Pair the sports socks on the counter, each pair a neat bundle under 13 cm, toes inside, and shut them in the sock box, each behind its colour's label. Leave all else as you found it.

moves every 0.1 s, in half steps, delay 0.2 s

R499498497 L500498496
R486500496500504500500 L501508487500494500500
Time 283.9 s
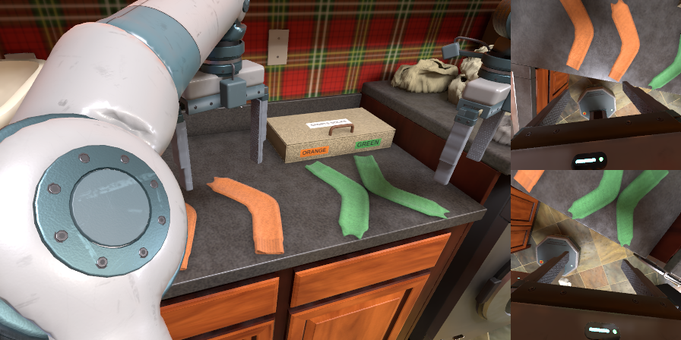C534 R597583371500600499581500559128e666555342 L485578358500600500581500559128e471532277

R464506498500510500500e477492516 L503524471500482500500
R432512497501518498500e455488534 L502546448503466499500e445480452
R399518499501526498500e431488550 L505568424503450499500e426476432
R377522500501532498500e417478551 L506582406504438498500e412482425
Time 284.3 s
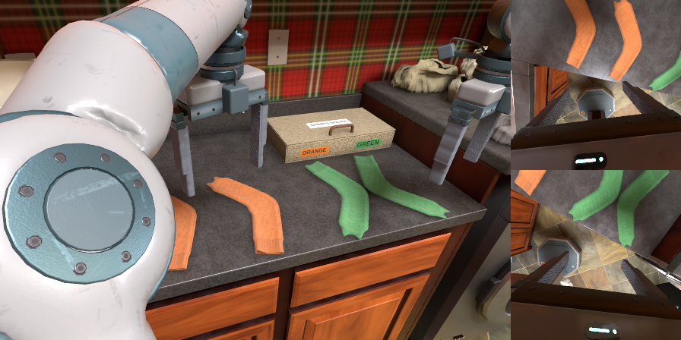C534 R592584371500600499583500555128e662554344 L485581355500600500575500566128e467530273

R368524500500534500500e409464542 L507590400502434497500e421486426
R368526500500534500500e407454529 L510590399502432497500e437484429
R368526500501536503500e401450523 L512590400502432497500e461478431
R368526500502536501500e394452519 L511584405502436497500e475476439
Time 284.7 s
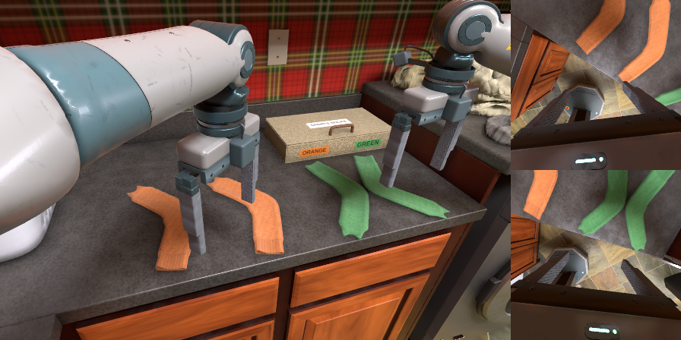C534 R570589372502600499593499538128e647548352 L486597339500600502545498589128e454526259

R367526501502536501500e389454516 L508576414501442498500e470490452
R367526501502534501500e383458515 L505556436501458498500e470502471
R367526501502536501500e380466511 L502534462501476498500e477508489
R367526501501536503500e377472509 L501512482
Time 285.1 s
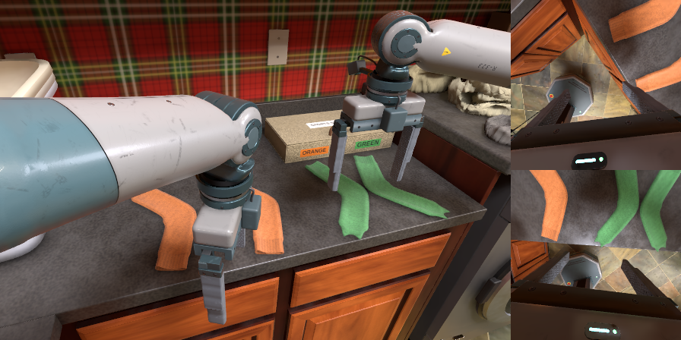C534 R548594372502600499598498517128e628540355 L488610325500600504511496599128e449523249

R367526501501536503500e373478507
R367524501501536503500e369482502
R367524501502536501500
R367524501502536501500
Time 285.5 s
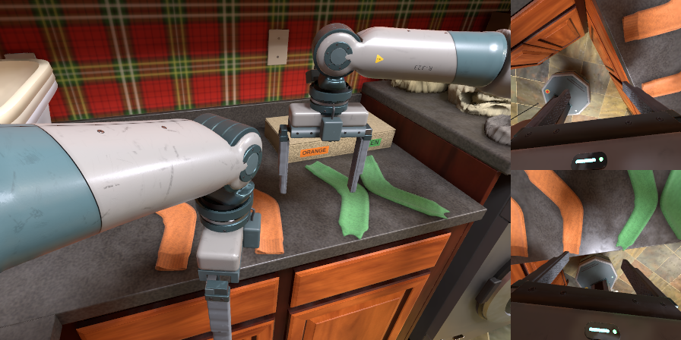C534 R528598373502600499600498499128e612536356 L488612323500600504507496600128e448523248

R366524500502536501500
R367524501502534501500e361510488
R367524501502534501500e358516482 L501500498500498500500
R367524501502536501500e358524477
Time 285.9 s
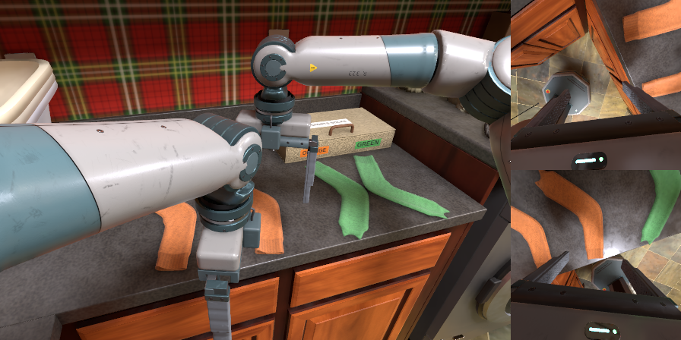C534 R505603373503600498597497477128e589535355 L488612323500600504507496600128e448523248

R367526501502536501500e357536475
R369526502502536501500
R369524502502536501500
R383520501502532501500
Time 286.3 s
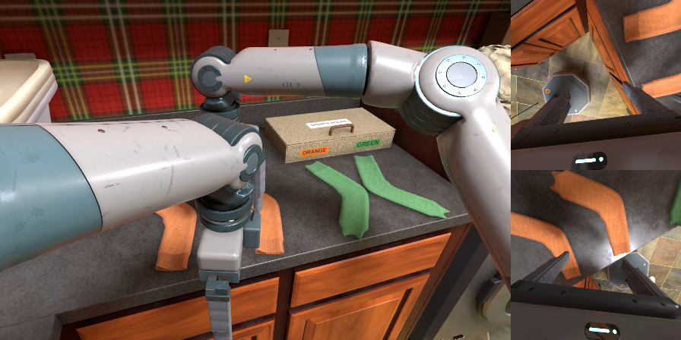C534 R482608373503600497590496457128e565538352 L488612323500600504507496600128e448523248

R404516502503526502500
R439510501503516502500
R469502501
R493498500502504501500
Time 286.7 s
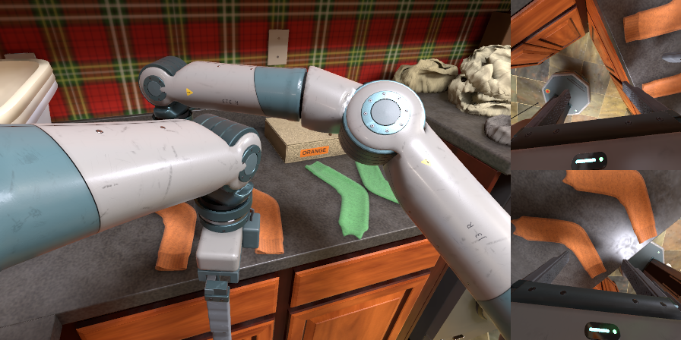C534 R462612374503600497581496442128e542548346 L488612323500600504507496600128e448523248

hold
hold
L501498498
hold
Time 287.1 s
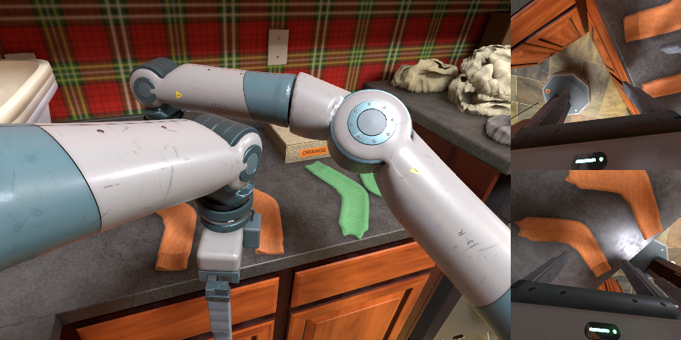C534 R460612374503600498580496440128e537551344 L488612323500600504507496600128e448523248

hold
R504496498 L502496497
hold
R504496498
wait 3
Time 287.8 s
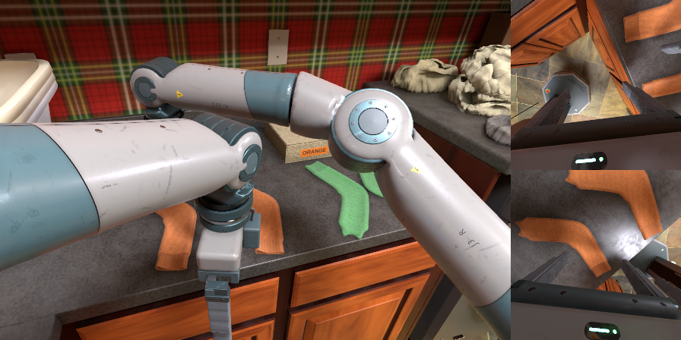C534 R460612374503600498580496440128e538550344 L488612322500600504507496600128e448523248

B503500501
B512499503
B523497506
B534496508
L500502504 B543496510
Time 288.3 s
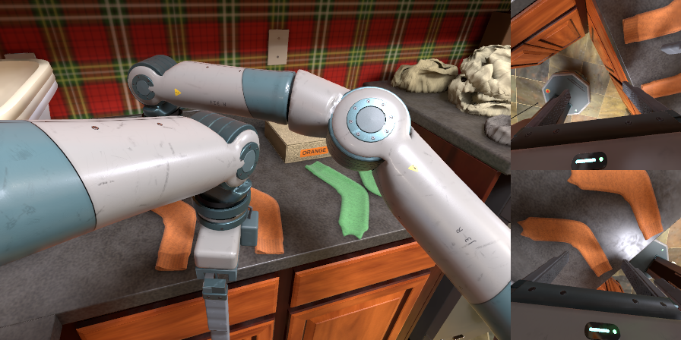C534 R458611375503600498580497440128e536551346 L487611324500600504506496600128e447523249

B549496512
B552495513
B551495513
B548495512
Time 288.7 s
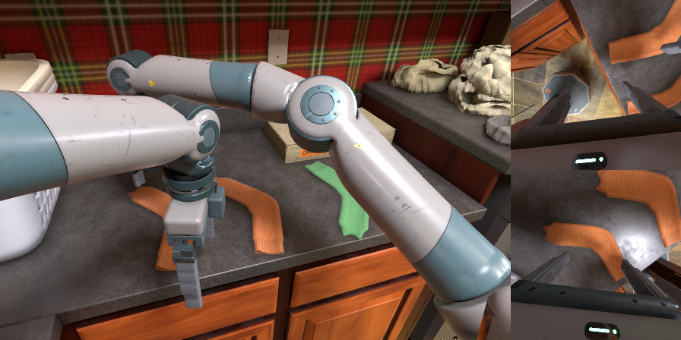C534 R441612390503600498582496443128e520551364 L472612340500600504502496600128e435523264

B542496511
B534497509
B523498506
B511499503
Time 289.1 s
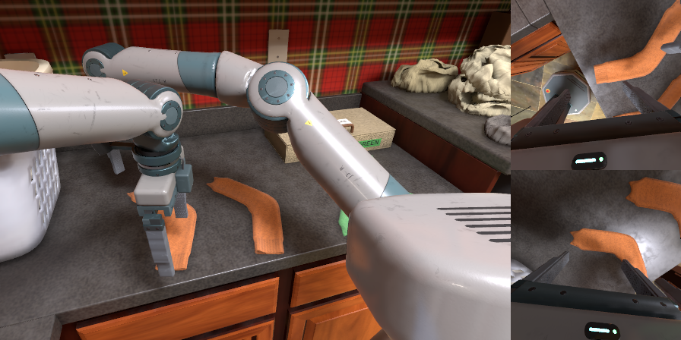C534 R428612401503600498584496445128e509550375 L460612352500600504500496600128e427523273

R506494494
hold
hold
hold
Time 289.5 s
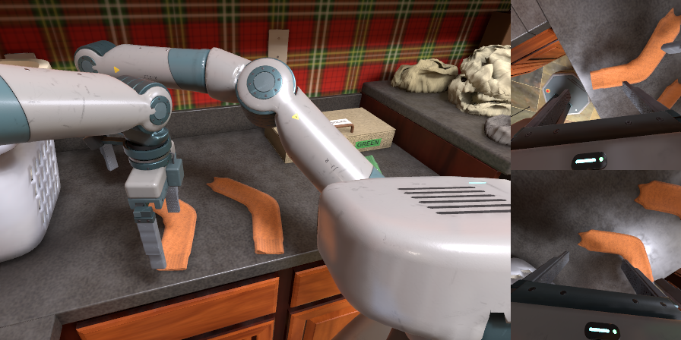C534 R425611403503600498584497446128e505550380 L458611354500600504499496600128e423523276

hold
hold
hold
R499510509500500500460 L502510497500500500460
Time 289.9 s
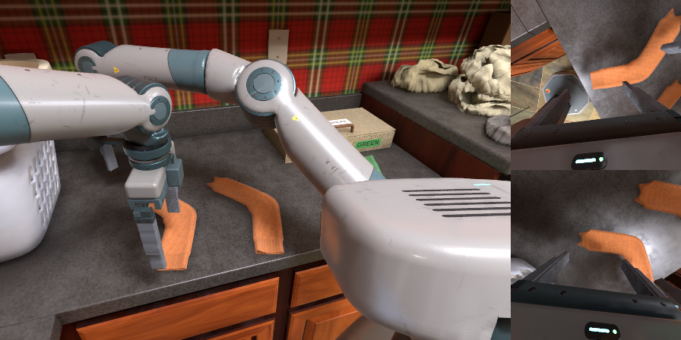C534 R425612403503600498584496446128e504551380 L457612354500600504499496600128e423523277

R491526523500500500460 L501526498500500500460
R482552543500498500460 L498552499500498500460
R478568554500498500464 L497568501500498500460
R481574549e460584514 L498572499500498500464
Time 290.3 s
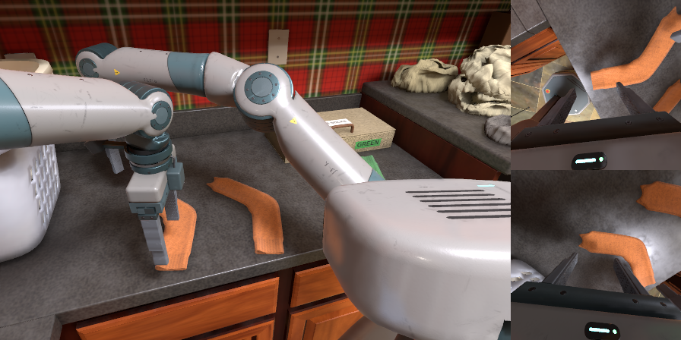C534 R423616407503600498584496446080e502555380 L457616354500600504498496600088e422524278

R485570538502498501500 L501568498
R493562519 L502560497e497518526
R499552509 L504554498
R502540501 L501542498
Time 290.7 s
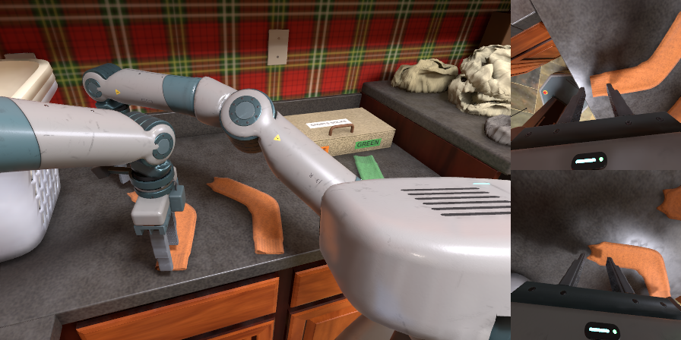C534 R420628414503600498585496447052e497566383 L457628354500600504498496600052e421528282

R503530499 L501530498
R502518497 L500516500
hold
hold
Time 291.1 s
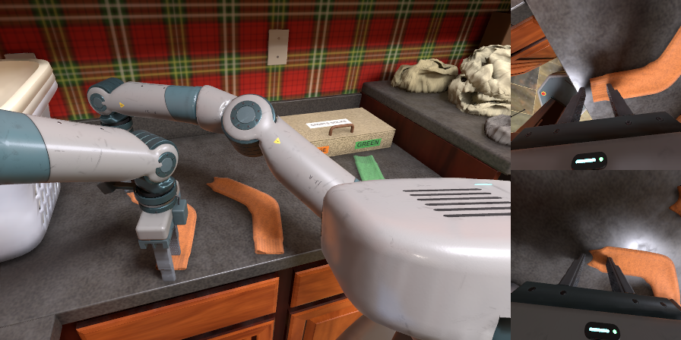C534 R420633415503600498585497447052e498568385 L457633354500600504498496600052e420529284

hold
R504506498500500500460 L501510503500500500460
R507506495500500500460 L500508507500500500460
R511502493500500500460 L501504514500500500460
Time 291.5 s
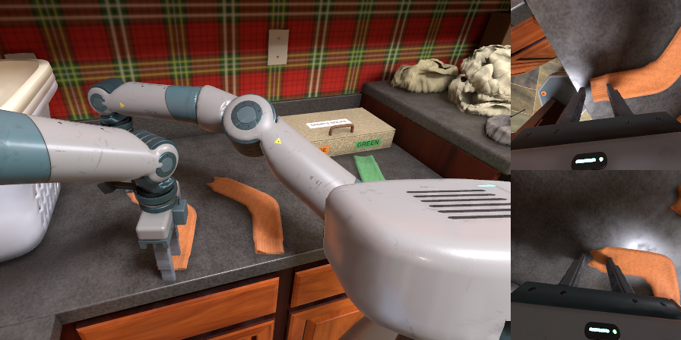C534 R420634414503600498585497447051e498568385 L457633354500600503498497600052e420529284

R514494492501500503493 L499498513497500501494
R518474489501500503495 L500476516497500501494
R522448490502500504500 L503452518496500500500
R534420490504500505500 L514422520496500500500
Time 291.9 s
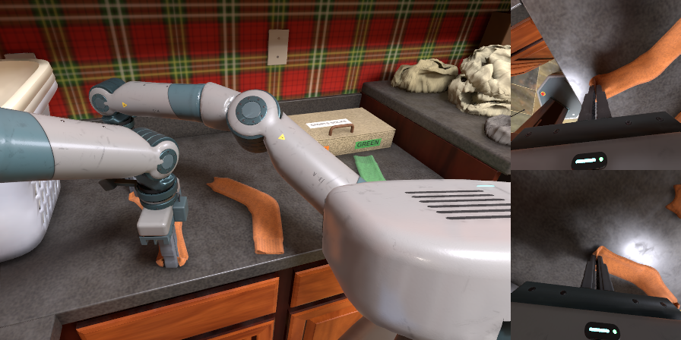C534 R422633413503600499585497448003e501565387 L456633357500600503498497600004e421530286

R546406492 L527408521496500500500e532480509
R567408500501500503500 L549410524
R585420510499502502500 L569420529
R602446520e597448531 L590446532499502502500
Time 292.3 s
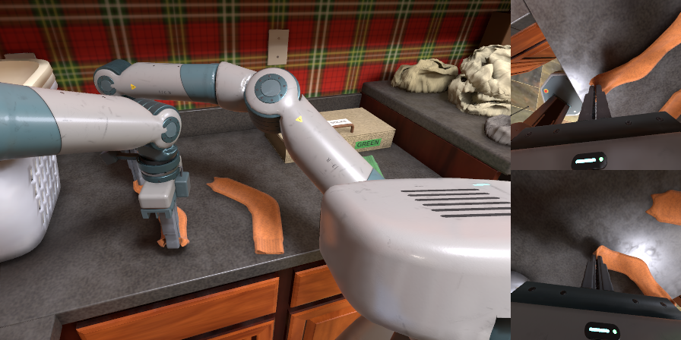C534 R429619412500600501585500448003e511553388 L460619361500600501498499600004e426526286

R614468527e606458536 L605468534
R624486530498502499500e614468539 L617486534500502500500
R627494532 L623496532
R627496532498504499500 L624498533501502498500e567518564
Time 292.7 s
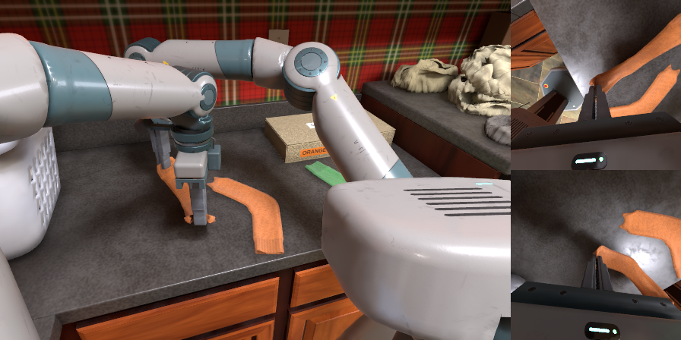C534 R447612417499600500585501447003e530544394 L477611366499600500498500600004e438524294

R627500532e616504540 L624500530e563528567
R623506535499504497500e612520542 L622508529503502499500e553540572
R619516535498502496500 L620518528e558538566
R609530536497502494500 L612532526507500500500
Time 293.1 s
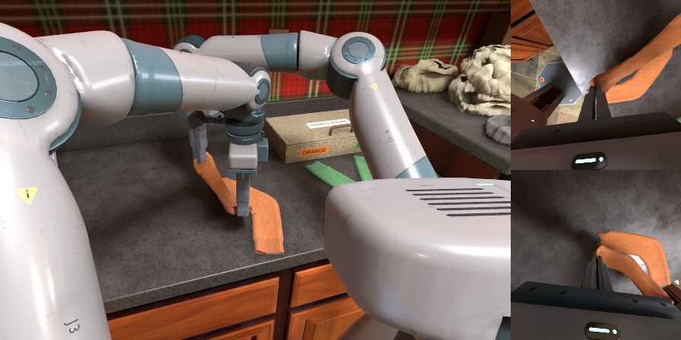C534 R466612422499600500584501445003e547542399 L495611372500600500499500600004e447526302

R593542531496500491500 L596542521510500499500
R553548512495500488500 L556550507514500499500
R510552494492500486500 L512552491517502498500
R474552478490500485500 L473552475519500499500
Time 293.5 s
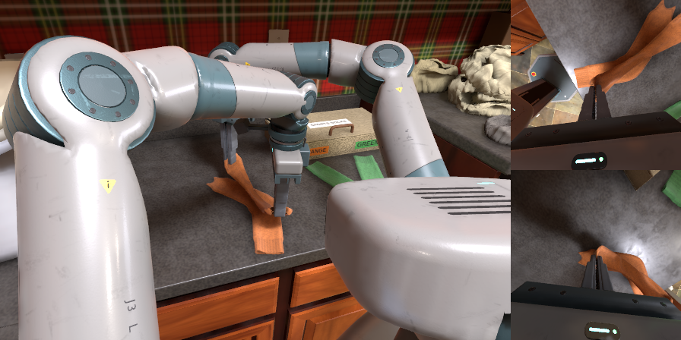C534 R486618429503600497583496445003e565548406 L515618377499600504499496600004e460531312

R456550472490500485500 L455548469517500498500
R460540474494500487500 L459538471514500499500e469482470
R470530480496502491500 L470528480510500499500e478488478
R484516488 L485516486507500500500
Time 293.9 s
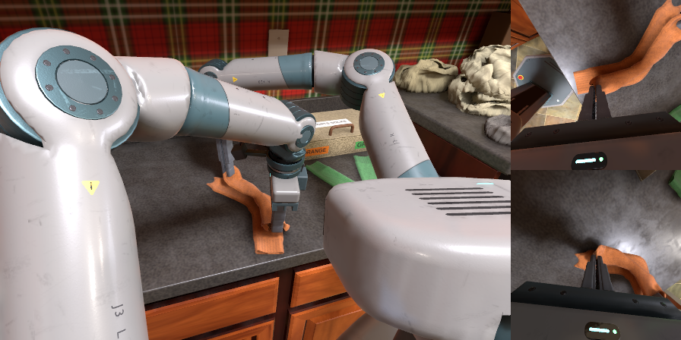C534 R480627425512599492583485445003e554552407 L510627373500599515500485599004e455528307

R493506492498500499500
hold
hold
R499498497
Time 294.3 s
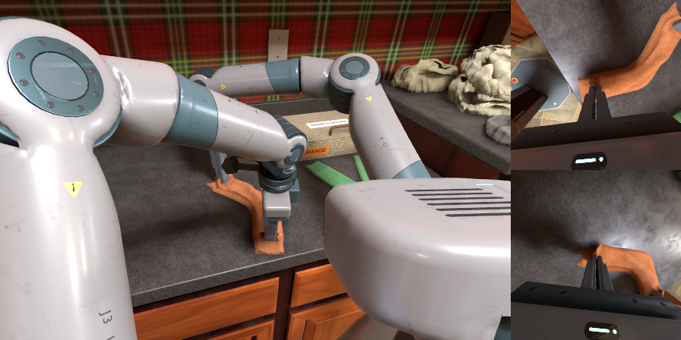C534 R478630424514599491582483445003e550554407 L508629372500598518500482598004e454526305

hold
hold
R499498497 L499498497
R498498496
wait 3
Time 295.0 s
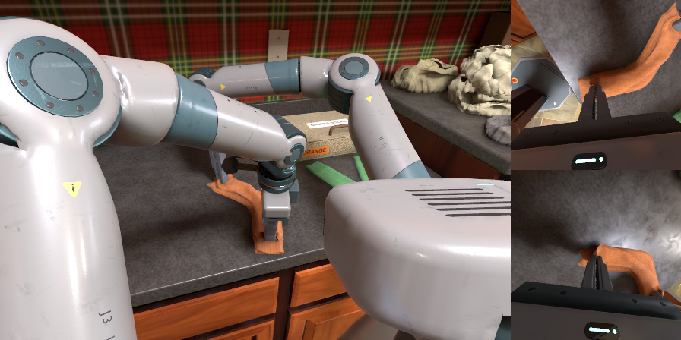C534 R478630424514599491582483446003e550554407 L508629372500598518500482598004e454526305

L499498497
hold
R499496497500500500540 L499498495500500500536
R497498498500500500540 L500498493498500499500
R486498501501500503540 L500490484494500499500
R472502504506500506514e481502496 L502476473488500500500
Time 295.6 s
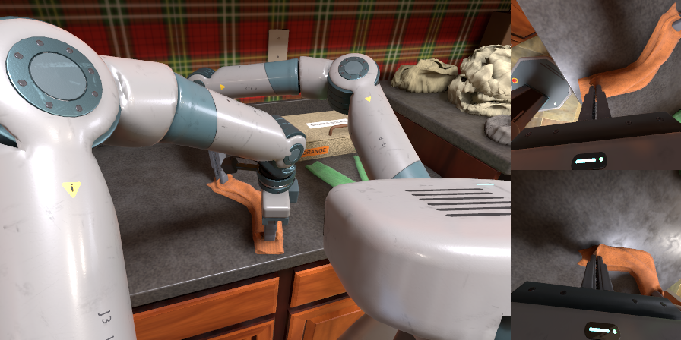C534 R478630424514599491582483446011e550554407 L508629372500598518500482598015e454526305

R467508509508500509500e485502498 L499452467483500502500
R471518506509500512500e497502501 L495424465478500501500
R482522503507500511500 L477416461479500500500
R490518501 L449430452484500500500
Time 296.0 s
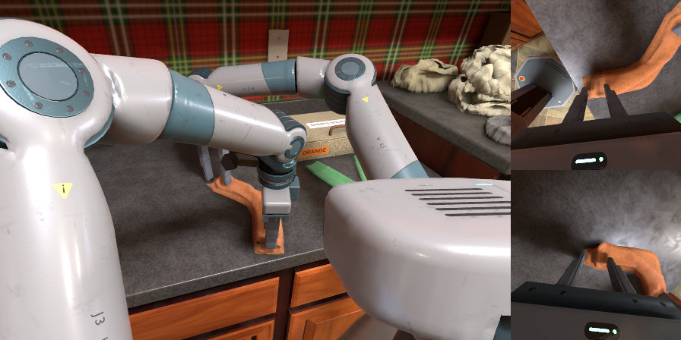C534 R473631425511599493583488445056e548554407 L507625368500599510500490599040e452526304

R496510500504500505500 L422454439
L401472431e415488432
L393482426e410492424
L390488427497500501500e410496420
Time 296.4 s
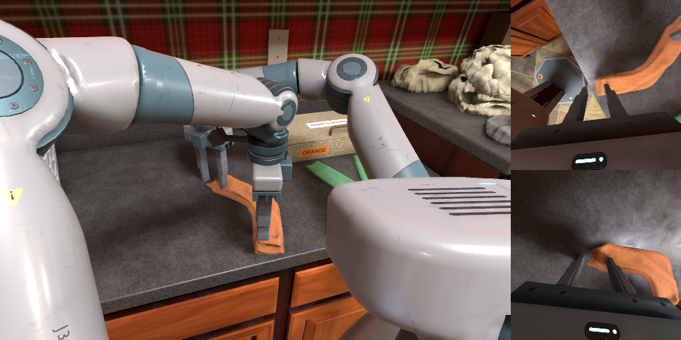C534 R472633426506600496583493445055e549554407 L501614361500600502500498600040e445524299

L390488427e411502418
L391488425e414508413
L391486425497500501500e416512409
L391488425e420516407
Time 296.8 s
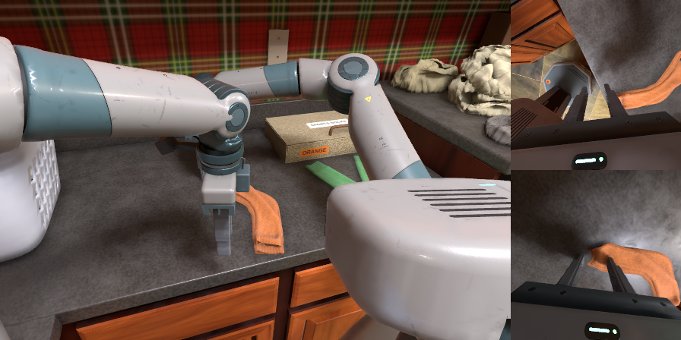C534 R472633426506600497583493445055e550554407 L480611347500600502500498600040e426523280

L402488434e431518416
L419490444e445518431
L446492462e463514456
Le482508480
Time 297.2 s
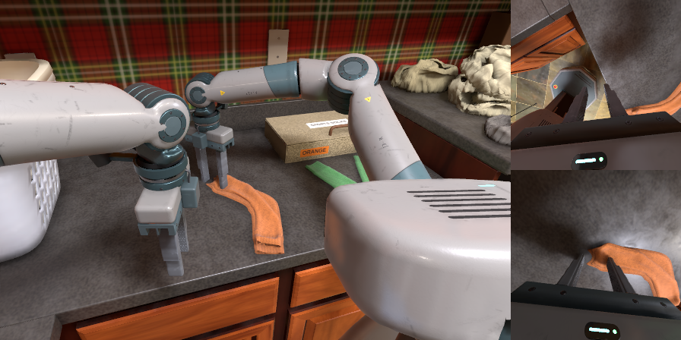C534 R472633426506600497583493445055e550554407 L464610336500600501500499600040e415525268

L491498492
hold
hold
hold
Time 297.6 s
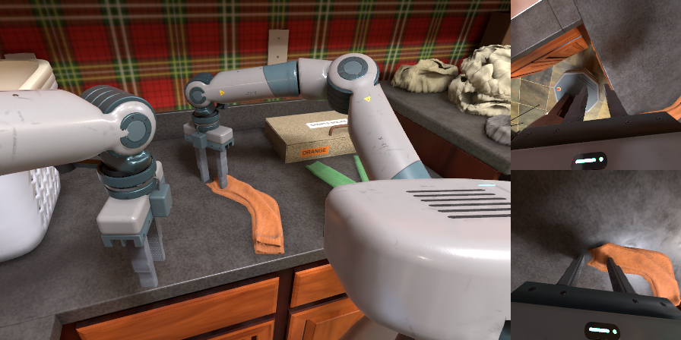C534 R472633426506600497583493445055e550554407 L457609331500600501500499600040e411527261

R503504495500500500460
R508504491500500500460
R515500486500500500460
R524494482499500502491
